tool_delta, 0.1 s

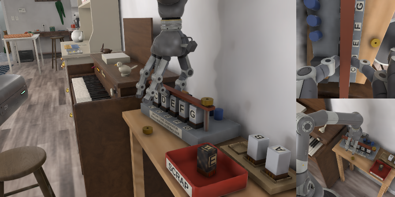R 63 218 731, 0 100 0, -88 0 -47, 18, tips 0 -23 175, 30 103 173, 0 19 178, -30 95 176. Camera 1130, -1 32 95, 100 4 0

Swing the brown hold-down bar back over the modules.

R500500500500500500485t500507498i500505497m500489496r500499501
